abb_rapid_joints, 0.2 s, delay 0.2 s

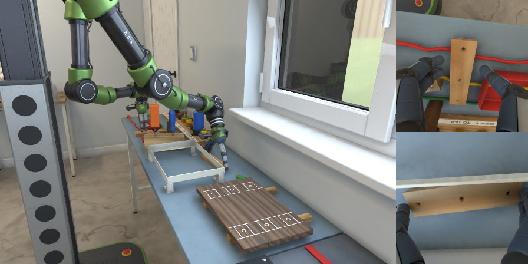R joints -26 28 46 -34 -95 -63, 543 -58 16, -6 0 -100, -2 100 0, 126, tips 0 -93 134, 12 93 135, -12 95 134. L joints 32 -14 104 -35 -70 -116, 326 447 48, 0 0 -100, 1 100 0, 58, tips 0 38 146, 12 -37 147, -12 -37 147. Torso joints 702. Base. Camera 58 -1072 511, 35 88 -31, 93 -37 0
T_ROB_R: MoveAbsJ [-26.1,28.1,45.7,-34.4,-95.0,-63.0], vmax, fine, tool0;
T_ROB_R: g_MoveTo 126.1;
T_ROB_R: Set_thumb [0.0,-92.8,134.0];
T_ROB_R: Set_index [11.5,93.0,134.7];
T_ROB_R: Set_middle [-11.5,95.5,133.7];
T_ROB_L: MoveAbsJ [32.4,-13.8,103.7,-35.0,-69.6,-116.2], vmax, fine, tool0;
T_ROB_L: g_MoveTo 58.1;
T_ROB_L: Set_thumb [0.0,38.2,145.7];
T_ROB_L: Set_index [11.5,-37.0,146.8];
T_ROB_L: Set_middle [-11.5,-37.0,146.8];
Set_torso [702.2];
Set_base [0.0,0.0,0.0];

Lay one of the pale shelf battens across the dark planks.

T_ROB_R: MoveAbsJ [-26.1,28.4,45.6,-34.3,-95.5,-62.8], vmax, fine, tool0;
T_ROB_R: Set_thumb [0.0,-92.2,134.3];
T_ROB_R: Set_index [11.5,91.4,135.6];
T_ROB_R: Set_middle [-11.5,90.7,135.9];
T_ROB_L: g_MoveTo 57.8;
T_ROB_L: Set_thumb [0.0,38.1,145.7];
T_ROB_L: Set_index [11.5,-36.9,146.9];
T_ROB_L: Set_middle [-11.5,-36.9,146.9];
Set_base [-0.1,-0.1,0.0];
